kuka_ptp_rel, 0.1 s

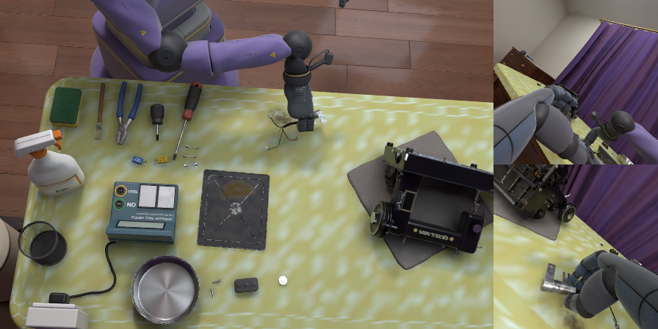R joints 62 -3 -61 65 4 -93 92, 621 -26 49, 8 5 -100, 78 -62 3, 14, tips 16 25 105, 26 54 106, 7 54 106. L joints -5 54 -20 120 31 14 89, 439 206 163, 26 -96 -4, -94 -25 -22, 83, tips 17 11 104, 26 -92 107, 7 -92 107. Torso joints 276. Camera 884 -592 1302, -20 28 -94, 68 73 7

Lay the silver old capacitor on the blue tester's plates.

R: PTP_REL {A1 1.36, A2 1.18, A3 -0.49, A4 2.24, A5 1.83, A6 -1.82, A7 0.12}
R: GRIP(0.6)
